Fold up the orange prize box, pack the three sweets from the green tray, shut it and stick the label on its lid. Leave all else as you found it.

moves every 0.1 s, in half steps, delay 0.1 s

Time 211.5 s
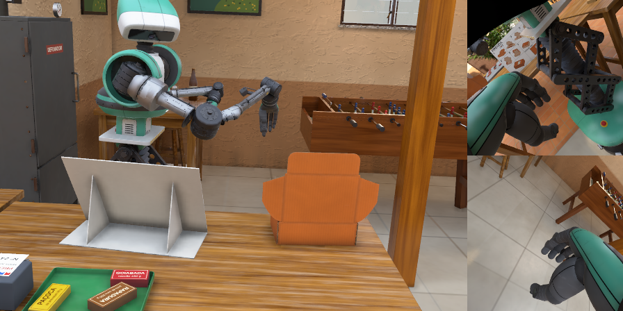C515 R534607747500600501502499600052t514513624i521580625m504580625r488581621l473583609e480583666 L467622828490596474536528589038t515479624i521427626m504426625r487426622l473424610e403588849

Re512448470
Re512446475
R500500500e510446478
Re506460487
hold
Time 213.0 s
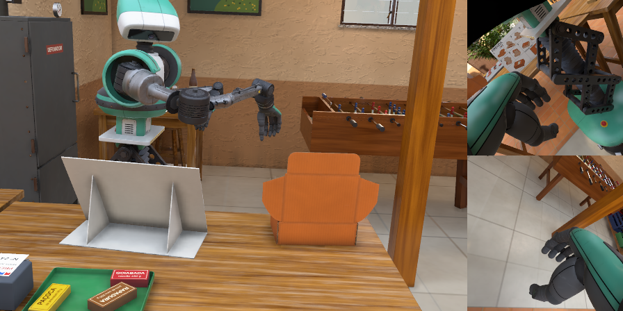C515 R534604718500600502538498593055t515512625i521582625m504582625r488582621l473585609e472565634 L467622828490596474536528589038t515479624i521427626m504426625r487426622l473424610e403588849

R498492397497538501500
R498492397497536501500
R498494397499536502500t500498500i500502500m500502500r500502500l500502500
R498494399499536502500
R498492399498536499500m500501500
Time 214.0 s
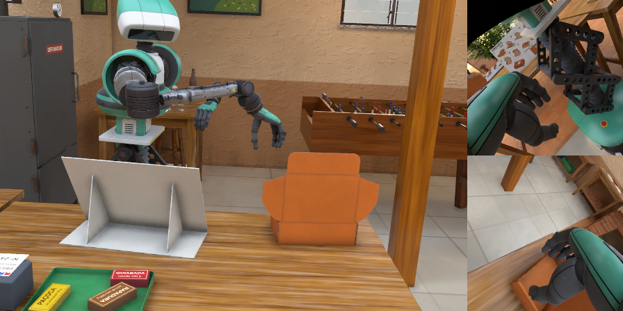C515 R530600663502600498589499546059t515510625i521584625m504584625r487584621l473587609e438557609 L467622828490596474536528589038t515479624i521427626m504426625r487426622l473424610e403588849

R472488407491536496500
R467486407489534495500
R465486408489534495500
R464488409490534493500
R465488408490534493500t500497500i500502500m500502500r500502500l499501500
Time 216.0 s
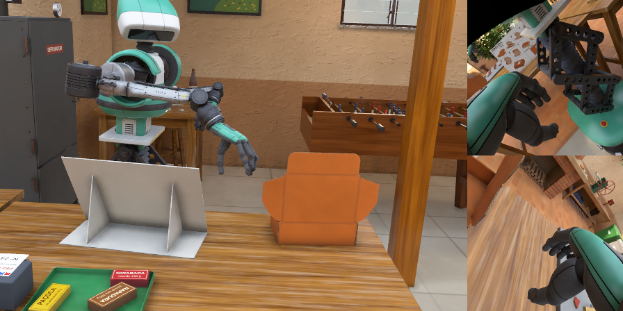C515 R505602588502598478596491473067t515506625i521588625m504588625r487588621l473590609e396545608 L467622828490596474536528589038t515479624i521427626m504426625r487426622l473424610e403588849

R461532406500516500500e485502504
R452534410498514499500
R443534415498512499500
R434538421499512502500
R428538428500512500500
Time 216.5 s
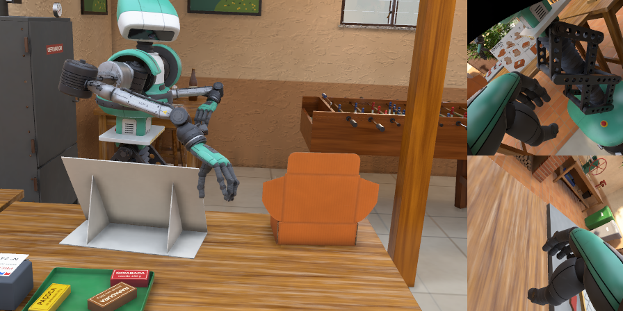C515 R491612563499598478591491460067t515506625i521588625m504588625r487588621l473590609e392544609 L467622828490596474536528589038t515479624i521427626m504426625r487426622l473424610e403588849

R421538438500510500500
R417536442498510499500
R415536446498510499500e478498509
R412536447500508500500e478504509
R412538447500508500500
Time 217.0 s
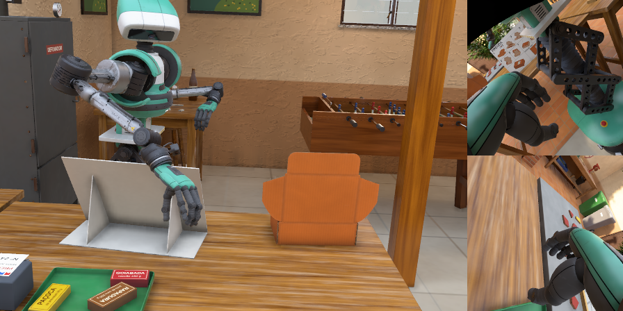C515 R469622546498597478587491452067t515506625i521588625m504588625r487588621l473590609e386542612 L467622828490596474536528589038t515479624i521427626m504426625r487426622l473424610e403588849

R413538445500508500500
R415538446499508502500
R413536445499508502500
R413536445500508500500
R420534450500508500500
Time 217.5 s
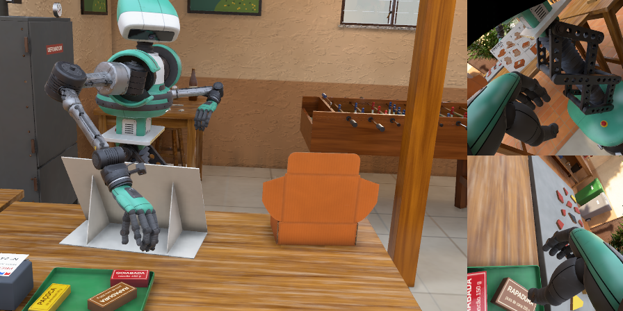C515 R445633531496597478583491445067t515506625i521588625m504588625r487588621l473590609e382548613 L467622828490596474536528589038t515479624i521427626m504426625r487426622l473424610e403588849

R450522469
hold
R500500500
hold
R499504502
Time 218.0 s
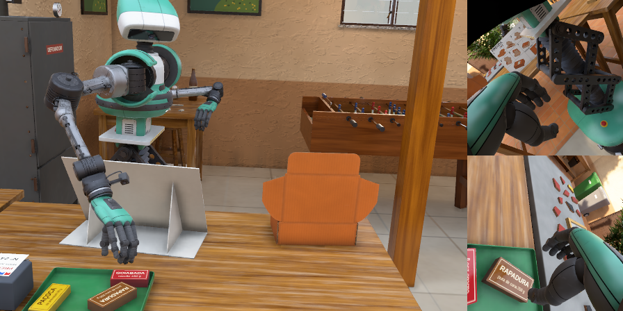C515 R436637526495597478582491443067t515506625i521588625m504588625r487588621l473590609e380556614 L467622828490596474536528589038t515479624i521427626m504426625r487426622l473424610e403588849

R496530498497500501500
R495558496
R496572494496500500500
R496572494496498500500
R497566496
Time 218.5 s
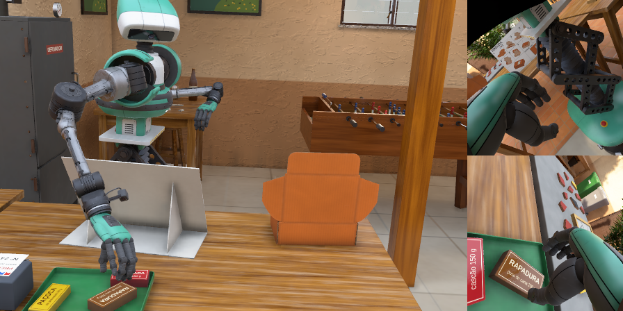C515 R435649525495597476582490443067t515506625i521588625m504588625r487588621l473590609e383562614 L467622828490596474536528589038t515479624i521427626m504426625r487426622l473424610e403588849

R498560499497500501500
R500552500
R500542500e515560516
R500524500
R500508500
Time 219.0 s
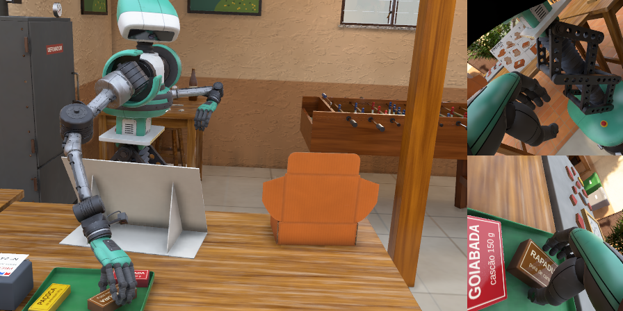C515 R435664525494597474582490443067t515506624i521588625m504588625r487588621l473590609e388578616 L467622828490596474536528589038t515479624i521427626m504426625r487426622l473424610e403588849

hold
R500502500t501503500i500497500m500497500r500497500l500498500
Rt501505500i500495500m500495500r500495500l500496500
Rt501505500i500495500r500495500l500496500
Rt501505500i500495500m500495500r500495500l499495500
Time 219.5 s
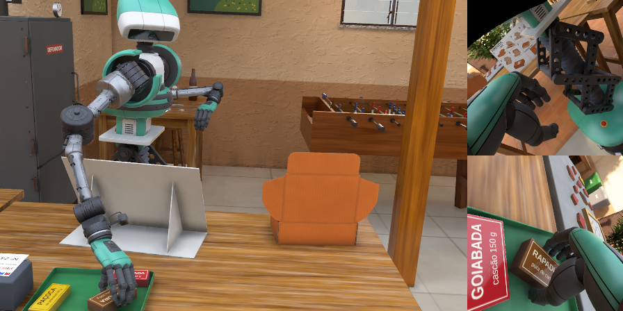C515 R435664525494597475582490443063t514507624i521584625m504584625r487585621l473587609e388580617 L467622828490596474536528589038t515479624i521427626m504426625r487426622l473424610e403588849

Rt501505500i500495500m500495500r500495500l499495500
Rt501505500i500495500m500495500r500495500l500495500
Rt501506500i500495500m500495500r500495500l500495500
Ri500495500m500495500r500495500l500495500
Rt501501500i500495500m500500501r500495500l500495500
Rt501505500i500499500m500501500r500499500
Rt501511500i500498500m500500499
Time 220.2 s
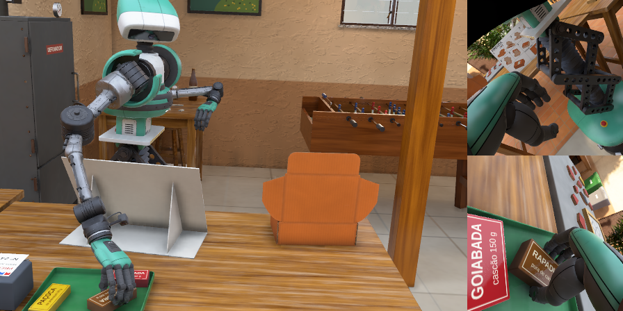C515 R435664525494596474582490444053t514509624i521576625m504577626r487576622l473576609e388580617 L467622828490596474536528589038t515479624i521427626m504426625r487426622l473424610e403588849

Rt502515499i500496499m500497499r500499500
hold
Rt502514499i500493499m500496500l500498500
hold
Rt501513499m500496499
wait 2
R498456499e474480503
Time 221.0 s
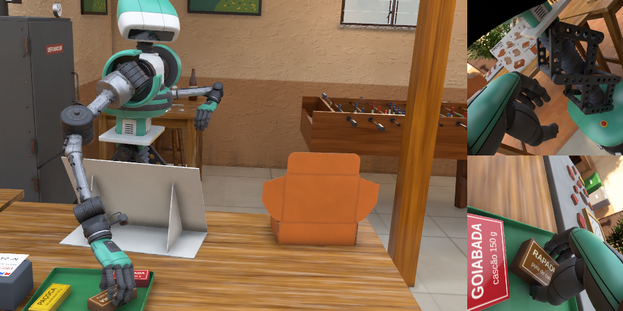C515 R435664525494596474582490444051t514511624i521576625m504577625r487577622l473573609e388580617 L467622828490596474536528589038t515479624i521427626m504426625r487426622l473424610e403588849

R500410500e453442500
R514392507499498497500e456418494
R529402518e470424492
R525438517500498500500
hold
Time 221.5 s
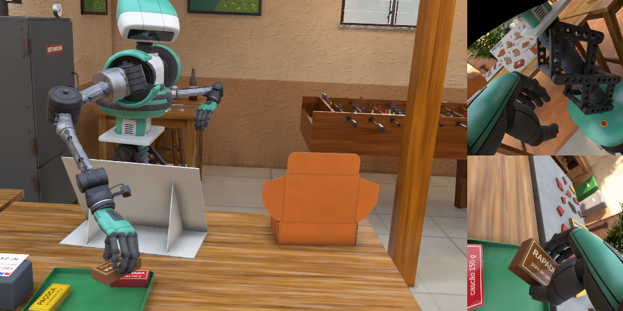C515 R438642527495596474582489445051t515511624i521576625m504577625r487577622l473573609e380565616 L467622828490596474536528589038t515479624i521427626m504426625r487426622l473424610e403589849

hold
hold
hold
Rt499513499r501497499
hold
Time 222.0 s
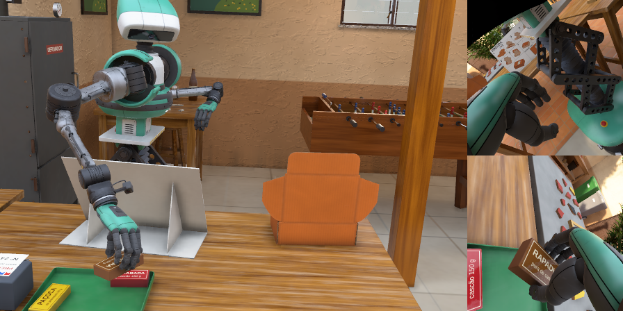C515 R439642527495596474583490445051t515511624i521576625m504577625r487577622l473573609e379563616 L467622828490596474536528589038t515479624i521427626m504426625r487426622l473424610e403588849

R499498502
hold
R498498499t498513499r500499500
hold
hold
R532472522500496500500
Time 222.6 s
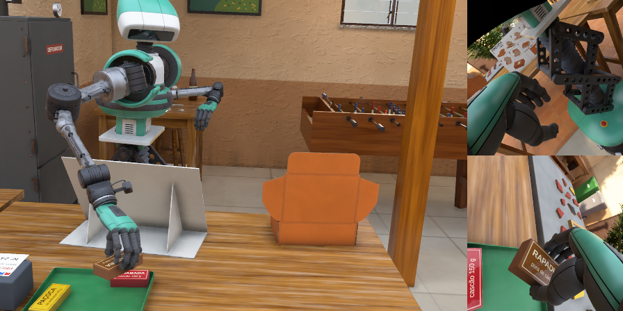C515 R438642527495596474583490445051t514511624i521576625m504577625r488577622l473573609e379564616 L467622828490596474536528589038t515479624i521427626m504426625r487426622l473424610e403588849

R564450542500494500500
R581446552500492500500
R583452553500492500500
R584454552500494500500e510484494
R584456552500494500500e512498493
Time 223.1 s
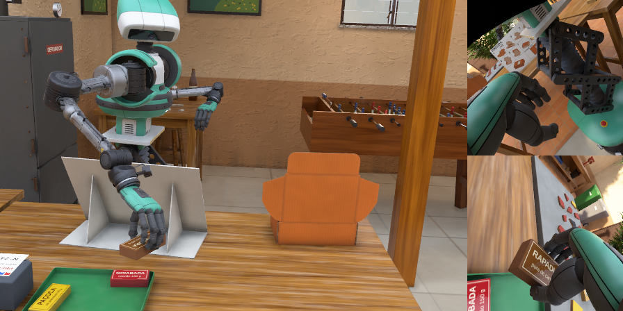C515 R454632537496596474586490449051t514511624i521576625m504577625r488577622l473573609e379554615 L467622828490596474536528589038t515479624i521427626m504426625r487426622l473424610e403588849

R582456551501492498500t501514499e515498492
R581456552501492498500e518498491
R582458555500492500500e523502489
R583456553500492500500
R580456554500492500500
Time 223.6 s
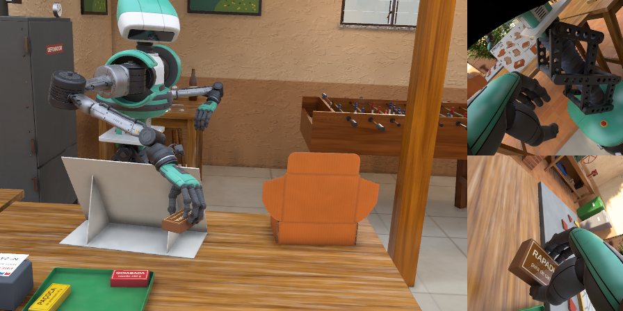C515 R477620551498596474589489455051t514511624i521576625m504577625r488577622l473573609e384553612 L467622828490596474536528589038t515479624i521427626m504426625r487426622l473424610e403589849

R575456561500492500500
R566458570500490500500
R560458578500488500500
R550460586500486500500
R538464592500486500500e513504495
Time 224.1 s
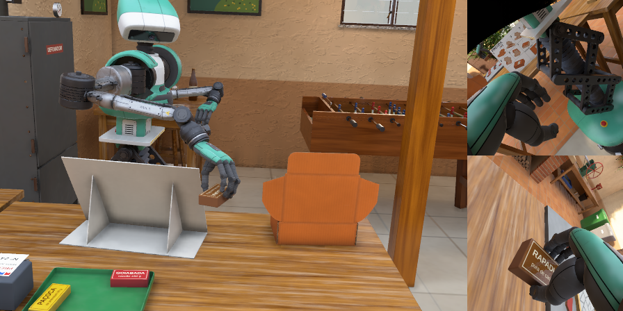C515 R497609569500596473592489463051t514511624i521576625m504577625r488577622l473573609e392552609 L467622828490596474536528589038t515479624i521427626m504426625r487426622l473424610e403589849

R535466594500486500500e511506496
R532464595501486498500e518502495
R532466595502486501500e520500494
R532468595502486501500
R535476597500486500500
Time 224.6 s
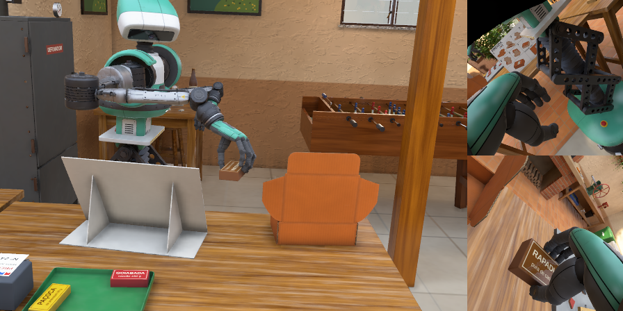C515 R506600595504596474596489476051t514511624i521576625m504577625r488577622l473573609e396553608 L467622828490596474536528589038t515479624i521427626m504426625r487426622l473424610e403588849

R540484597500486500500
R543502594500486500500
R547520591502486501500
R550536584502488501500
R551546578500490500500
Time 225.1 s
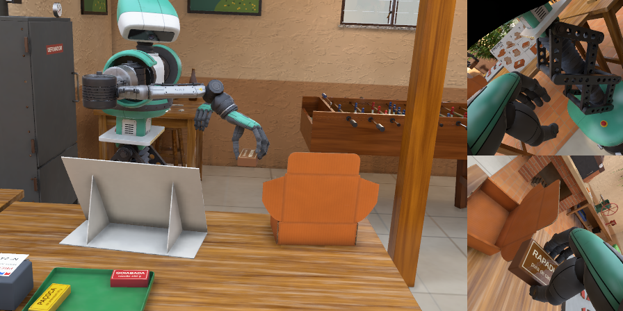C515 R518598621507597475599490489051t514511624i521576625m504577625r488577622l473573609e410552606 L467622828490596474536528589038t515479624i521427626m504426625r487426622l473424610e403589849

R552550576501490498500
R552550576501490498500e582502509
R557552572501490498500e587506517
R564550562501490498500e586512524
R571556545500492500500e583514526
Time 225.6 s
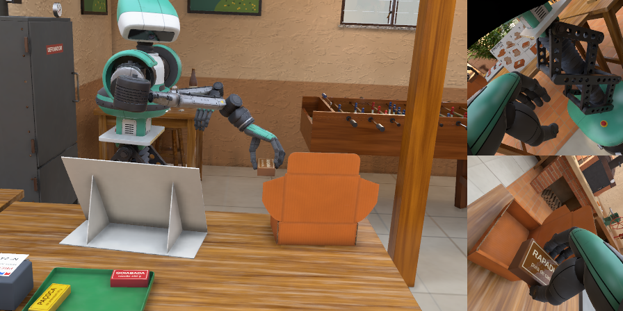C515 R533612641510597476599490498050t514511624i521576625m504577625r488577622l473573609e433553607 L467622828490596474536528589038t515479624i521427626m504426625r487426622l473424610e403588849

R581556526500494500500
R588554502500496500500
R591548486
R590548479499498497500
R589548476499498497500
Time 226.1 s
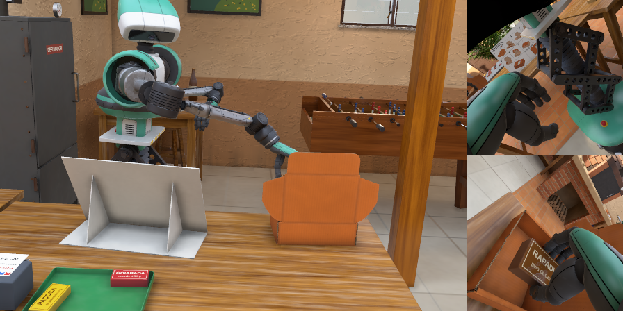C515 R555628647510597476600491503051t514511624i521576625m504577625r488577622l473573609e455558617 L467622828490596474536528589038t515479624i521427626m504426625r487426622l473424610e403589849

R592548475501498498500e564524560
R585546476501498498500e562524565
R552524485499498497500
R517506493
hold
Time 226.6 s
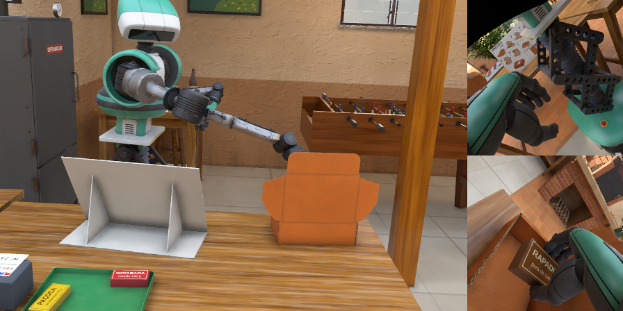C515 R577640642511597477599490505051t514511624i521576625m504577625r488577622l473573609e470564632 L467622828490596474536528589038t515479624i521427626m504426625r487426622l473424610e403589849

hold
hold
hold
R503500499
Rt499513499m501497500
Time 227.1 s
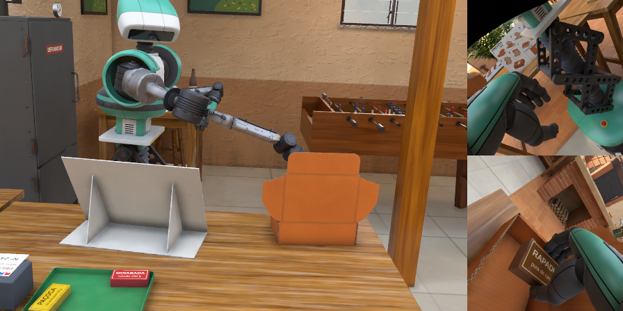C515 R577640642511597476599489505051t514511624i521576625m504577625r488577622l473573609e470565632 L467622828490596474536528589038t515479624i521427626m504426625r487426622l473424610e403589849

R501498498
hold
hold
hold
R503538499
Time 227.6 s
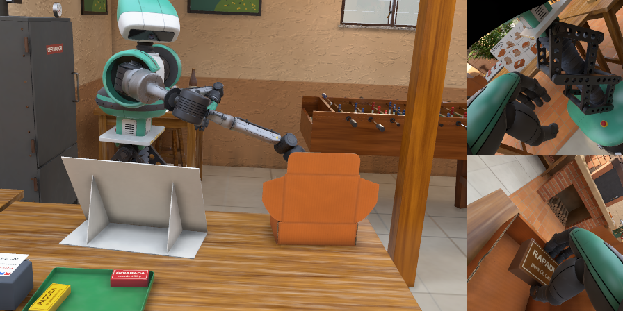C515 R577640641512596476599489505051t514511624i521576625m505577626r488577622l473573609e470565632 L467622828490596474536528589038t515479624i521427626m504426625r487426622l473424610e403589849

R505578498
R504596497
R501588498
R500568500
R500544500t500510499i500495499m500498499
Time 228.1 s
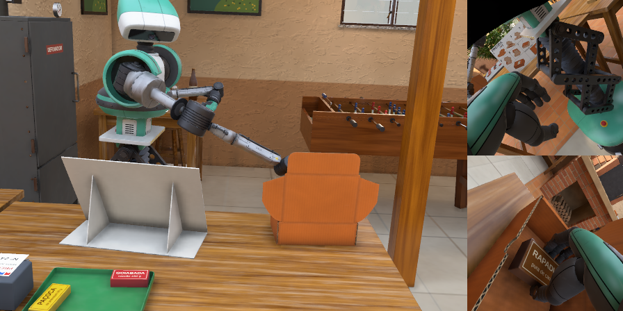C515 R578660641511597477599490505051t514511624i521576625m505577626r488578622l473573609e474575641 L467622828490596474536528589038t515479624i521427626m504426625r487426622l473424610e403589849

R498520499t500503500i500498500m500499500r500499500
Rt500499500i500501500m500501500r500501500l500501500
Rt500499500i500501500m500501500r500502500l500502500
R500502500t500498500i500502500m500502500r500502500l500503500
Rt500497500i500502500m500502500r500503500l500503500
Rt500494500i500507500m500507500r500507500l500507500
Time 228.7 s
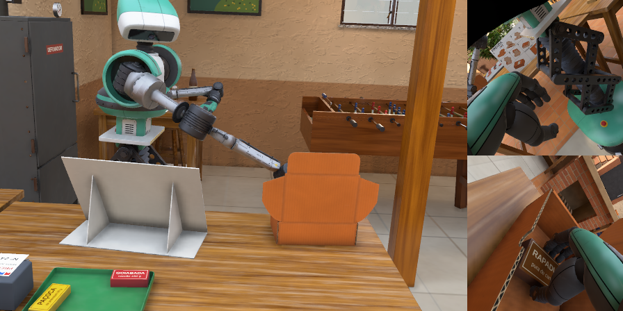C515 R578664641511596476599489505054t514510624i521579626m505579626r488580622l473575609e474579645 L467622828490596474536528589038t515479624i521427626m504426625r487426622l473424610e403589849

Rt501490500i500511500m500510500r500510500l500515500
Rt502490500i500509500
Rt503491500m499505500
Rl500502499
Rt503495499
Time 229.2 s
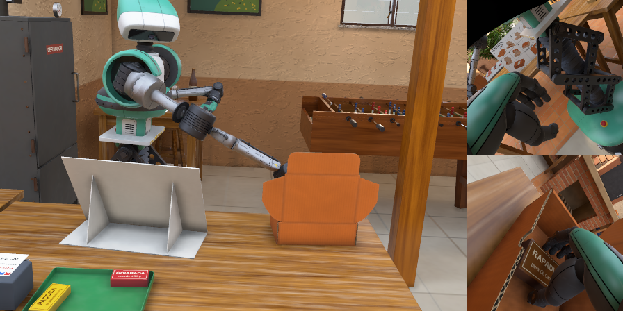C515 R578664641511596476599489505074t514501625i521589626m504589626r488590622l473589609e475579645 L467622828490596474536528589038t515479624i521427626m504426625r487426622l473424610e403589849

Rt503497499
hold
Rt503499500
Rt503500500
Rt503501501
R500494500
R500456500t503502501e497468470
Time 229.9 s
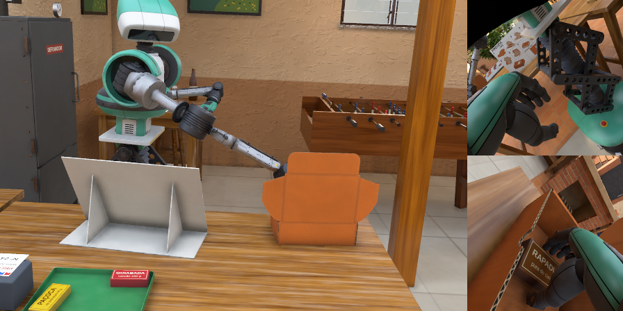C515 R578664641511596476599490505075t515499624i521589626m504590626r488590622l473588609e474579645 L467622828490596474536528589038t515479624i521427626m504426625r487426622l473424610e403589849

R500414500t500503500e489444448
R488396503t498504500e478438436
R471398506502502501500e469442434
R451410510502504501500
R432422516502504501500
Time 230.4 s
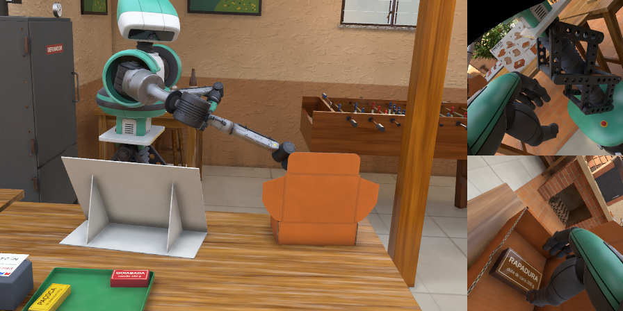C515 R575644642512596476599489504071t516503625i521589626m504590626r488590622l473588609e470566632 L467622828490596474536528589038t515479624i521427626m504426625r487426622l473424610e403588849

R417436520502504501500
R410442521500504500500t500502500i500498500m500498500r500498500l499501500
R409446518502506501500i500499500m500499500
R409446514502508501500t500507500i500497500m500498499
R411446501502510501500t499500500i499500500m500500499e431472463
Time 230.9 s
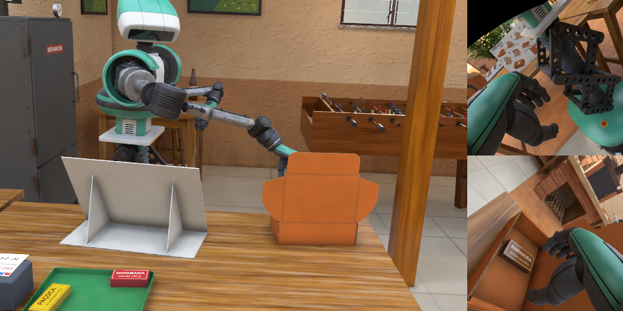C515 R553626646511597477599488500069t515505625i521588626m504589626r488589622l473589609e453558616 L467622828490596474536528589038t515479624i521427626m504426625r487426622l473424610e403588849

R415444483504512502500t500504500i500497500m500498500l500501500
R423444461504516502500t500498500i500500499m500500501
R433444441504520502500i501500500
R441446429504524502500i500501500
R445446425504524500500
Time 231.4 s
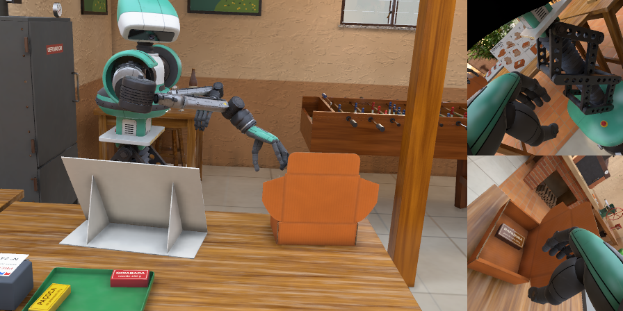C515 R532611640509597478598488486065t515507625i521587625m504588626r488588622l473589609e432553607 L467622828490596474536528589038t515479624i521427626m504426625r487426622l473424610e403589849

R449448422504524500500
R448452419504524500500
R450460416504526500500
R452472410504528500500
R457492406506530501500
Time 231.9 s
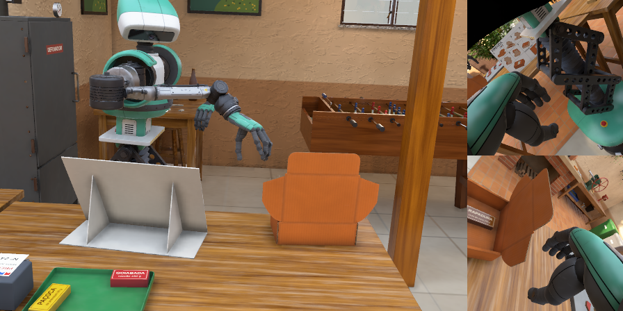C515 R517598618505598480592488463066t515506625i521587625m504588626r488588622l473589609e411552605 L467622828490596474536528589038t515479624i521427626m504426625r487426622l473424610e403589849

R460508403507532499500
R465520403505534498500
R467528402505534498500
R467532402505534498500e484506501
R466534404505534498500e491508500
